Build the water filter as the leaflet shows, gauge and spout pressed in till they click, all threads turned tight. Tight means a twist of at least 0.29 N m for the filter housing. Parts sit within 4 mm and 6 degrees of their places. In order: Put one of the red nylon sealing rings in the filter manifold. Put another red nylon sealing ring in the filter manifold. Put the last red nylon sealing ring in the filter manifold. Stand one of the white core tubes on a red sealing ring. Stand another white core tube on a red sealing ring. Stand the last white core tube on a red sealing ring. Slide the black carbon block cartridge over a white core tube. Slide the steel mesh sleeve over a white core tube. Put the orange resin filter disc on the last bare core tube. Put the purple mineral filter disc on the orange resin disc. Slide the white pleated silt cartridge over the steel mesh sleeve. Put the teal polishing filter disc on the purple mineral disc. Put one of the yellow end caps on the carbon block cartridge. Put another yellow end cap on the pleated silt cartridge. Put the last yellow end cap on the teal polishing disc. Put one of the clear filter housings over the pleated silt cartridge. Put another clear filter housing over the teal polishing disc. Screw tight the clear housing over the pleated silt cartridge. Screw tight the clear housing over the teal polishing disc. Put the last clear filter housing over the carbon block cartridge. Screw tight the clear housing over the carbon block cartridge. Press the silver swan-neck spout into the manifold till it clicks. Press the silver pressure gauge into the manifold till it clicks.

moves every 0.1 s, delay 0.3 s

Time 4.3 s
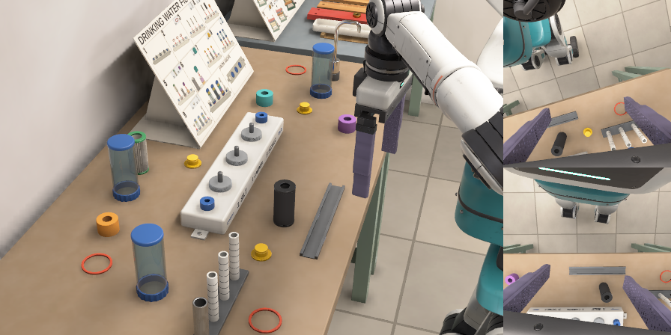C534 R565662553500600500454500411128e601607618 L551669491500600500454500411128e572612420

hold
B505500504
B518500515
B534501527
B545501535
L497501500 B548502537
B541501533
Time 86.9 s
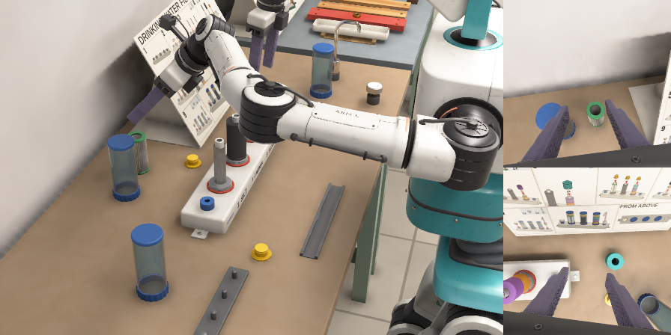C534 R508708657488599507549500587065e590636666 L440699592437575521532500595064e508650507

R502530514 L499509501
R501521505 L499502500
R500510501
hold
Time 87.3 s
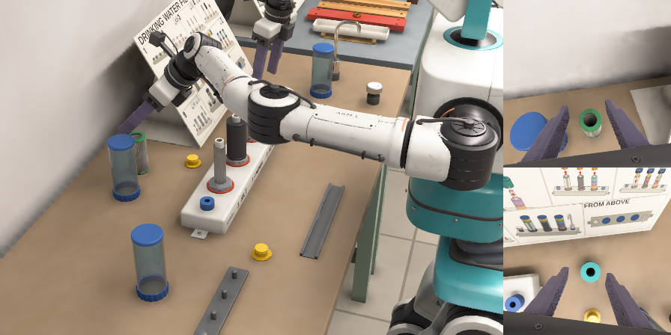C534 R510721673483598511555500584065e596643670 L435710597437575521532500595064e511656515

hold
hold
hold
L500510500
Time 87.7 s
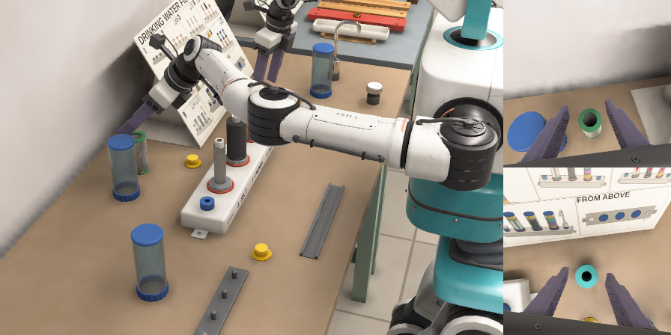C534 R510727674482598511555500583065e596645671 L435710597437574521532500595064e511657515

L501521500
L501526501
L500524501
L500518500
L500511500
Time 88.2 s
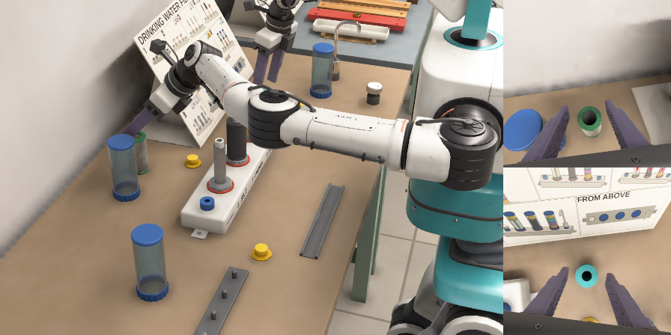C534 R510727674482598511555500583065e596645671 L435715597437574521532500595064e511659515

hold
hold
L500500500500500500460
L500500500500500500460
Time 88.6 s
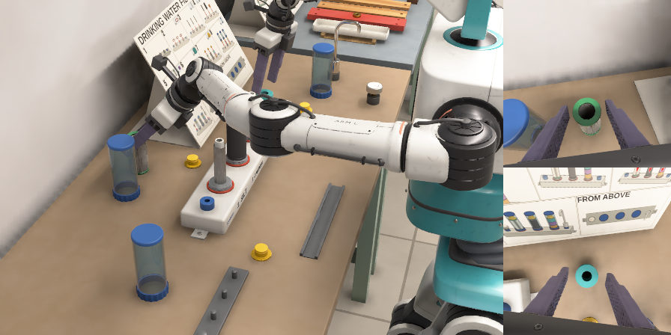C534 R510727674482598511555500583065e596645671 L435723597437574521532500595064e511663516

L500500500500500500460
L500500500500500500460
L500500499500500500490
L500500499500500500490
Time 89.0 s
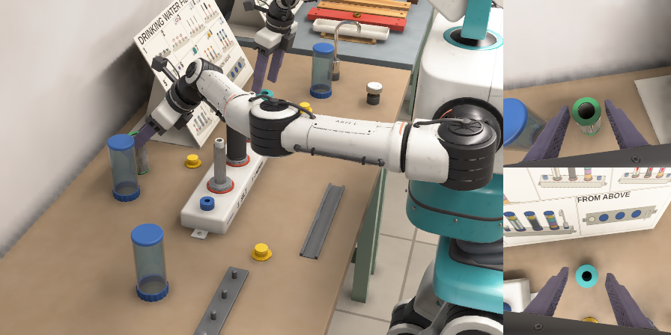C534 R510727674482598511555500583065e596645671 L435723597437574522532500595051e511663516

L500498500500500500490
L501484500
L504469498
L514462491500502500500
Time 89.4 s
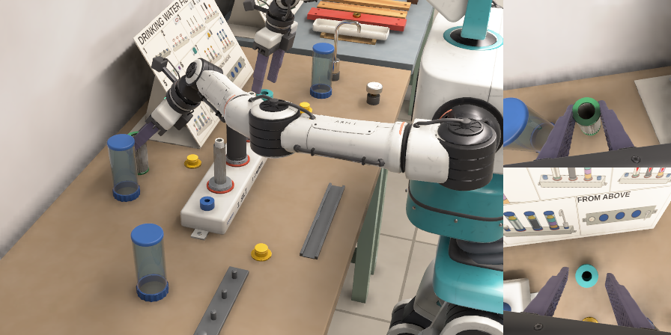C534 R510727674482598511555500583065e596645671 L435723597437574522532500595040e511663516

L525462485500504500500
L531465480500505499500
L536469478499505499500
L537471478499506499500
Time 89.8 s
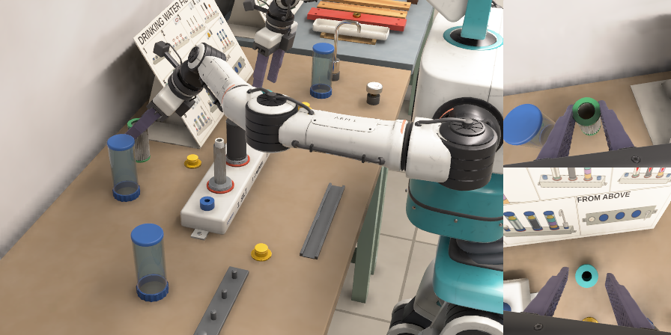C534 R510727674482598511555500583065e596645671 L438712596436574523533500594040e509657511

L538472477499506499500e498482466
L538472476500506499500e500482468
L538472477500506499500e502483469
L538472477499506499500e504483472
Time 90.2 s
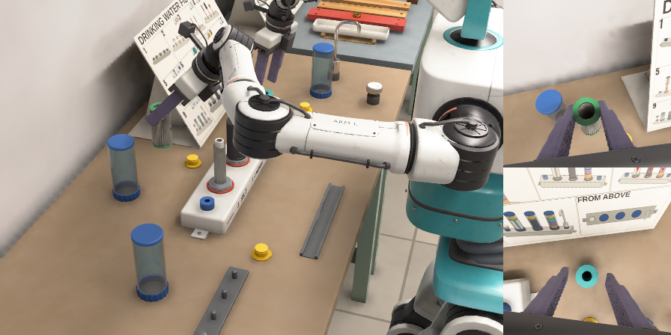C534 R510727674482598511555500583065e596645671 L453697586438574528541500591040e505649493

L538474478499505499500
L536485478499505499500
L532498480500505499500
L520512488500503499500
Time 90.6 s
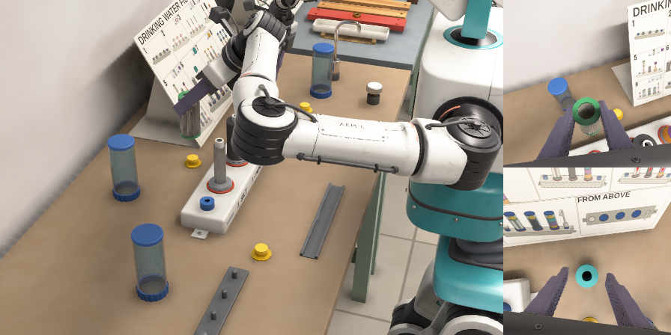C534 R510727674482598511555500583065e596645671 L470685576441574533549500587040e506642479

L507520496
L501515500
R500500500
L501501500
